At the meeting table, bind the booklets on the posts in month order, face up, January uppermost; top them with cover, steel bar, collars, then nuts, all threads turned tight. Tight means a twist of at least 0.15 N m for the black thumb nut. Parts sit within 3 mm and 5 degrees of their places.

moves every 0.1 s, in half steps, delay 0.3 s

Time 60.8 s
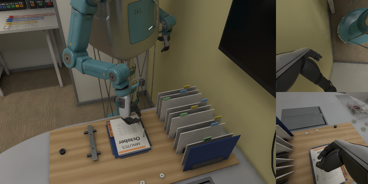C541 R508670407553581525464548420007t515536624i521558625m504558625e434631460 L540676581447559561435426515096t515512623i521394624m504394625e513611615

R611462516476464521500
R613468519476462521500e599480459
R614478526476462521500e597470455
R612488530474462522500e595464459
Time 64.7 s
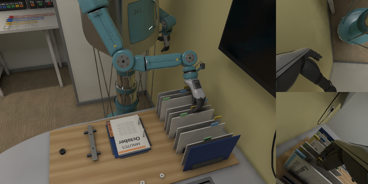C541 R570669421502600494528494404000t515540624i521554625m504554625e489622444 L540676581447559561435426515096t515512623i521394624m504394625e513611614

R500470497510500503500
hold
R501496502
hold
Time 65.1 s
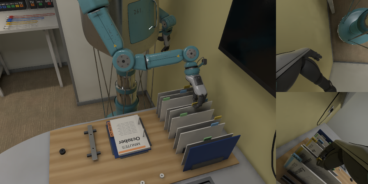C541 R570662421501600499528499404000t515540624i521554625m505554625e489621443 L540676581447559561435426515096t515512623i521394624m504394625e513611615

R499496498
R491480492506500498500e491496482
R479460483512498496500
R460442465520496490500
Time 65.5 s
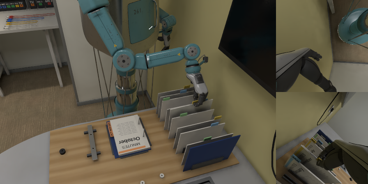C541 R570660421500600500528500404000t515540624i521554625m505554625e490620443 L540676581447559561435426515096t515512623i521394624m504394625e513611614

R441436450529496485500e433496436
R427438438534498482500e418490430
R419444434534500482500e414492445
R416452434534504482500e418494462
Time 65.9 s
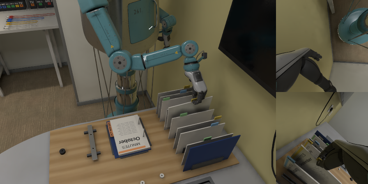C541 R566653417504600508530507405000t515540624i521554625m505554625e485620437 L541676581447559561435426515096t515512623i521394624m504394625e513611614

R416462434537508482500e422494472
R413474433539512482500
R410486436541514484500
R409502441542518485500
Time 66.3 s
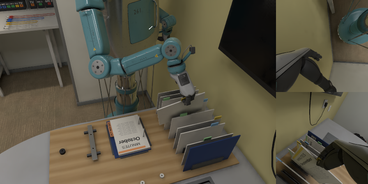C541 R550641405517593532532525409000t515540624i521554625m505554625e468619426 L540676581447559561435426515096t515512623i521394624m504394625e513611614

R411516447543522487500
R411530457546526487500
R413544466547528489500
R414554478548528491500
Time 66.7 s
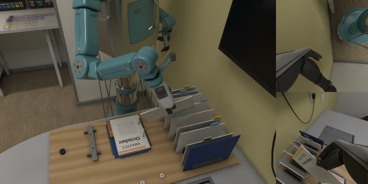C541 R535637394530580552529544415000t515540624i521554625m505554625e453618423 L540676581447559561435426515096t515512623i521394624m504394625e513611614

R417560488548530491500
R422564500548530491500
R426566509548532491500
R428566518548532491500
